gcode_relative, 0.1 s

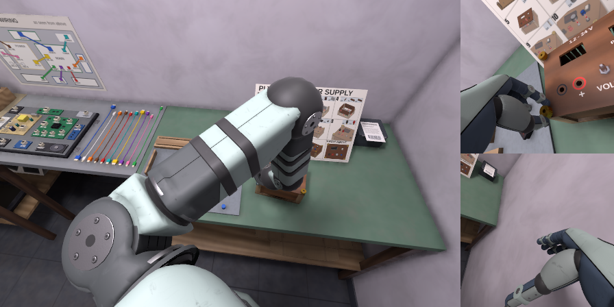R 332 -455 549, 0 0 -100, 100 0 0, 81, tips 13 -10 103, 18 89 104, 3 90 105, -11 90 102. L 473 254 95, 0 1 -100, -54 -84 -1, 2, tips 5 -28 105, 22 -48 106, 6 -37 59, -8 -35 52. Base. Head 43 52. Camera 109 50 763, 45 42 -79, 69 -73 0

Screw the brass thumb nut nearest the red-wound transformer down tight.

T2 G91 G1 X0.0 Y0.0 Z0.0 A0.0 B0.0 C0.0 S4.1
T2 M100 (thumb) 0.2 0.9 -0.1
T2 M100 (index) -1.2 -0.9 -0.1
